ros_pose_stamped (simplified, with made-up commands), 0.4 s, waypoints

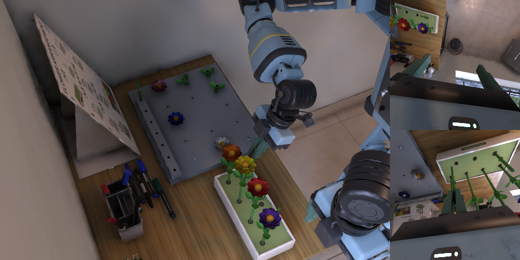R 415 -148 196, 40 0 -92, 1 100 0, 6. L 500 208 467, 0 0 -100, 0 100 0, 110. Base. Camera 812 362 1178, -24 -53 -81, -91 41 -1
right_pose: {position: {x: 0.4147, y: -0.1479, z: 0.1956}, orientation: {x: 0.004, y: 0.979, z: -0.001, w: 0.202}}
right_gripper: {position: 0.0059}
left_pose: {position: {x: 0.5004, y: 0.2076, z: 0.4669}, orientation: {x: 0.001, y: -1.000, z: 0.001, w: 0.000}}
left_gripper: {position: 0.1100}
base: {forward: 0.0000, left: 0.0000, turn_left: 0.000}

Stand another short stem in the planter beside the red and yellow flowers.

right_pose: {position: {x: 0.4246, y: -0.0662, z: 0.1884}, orientation: {x: 0.004, y: 0.980, z: -0.001, w: 0.200}}
right_gripper: {position: 0.0000}
left_pose: {position: {x: 0.5005, y: 0.2077, z: 0.4662}, orientation: {x: 0.001, y: -1.000, z: 0.001, w: 0.001}}
base: {forward: -0.0002, left: -0.0002, turn_left: 0.000}
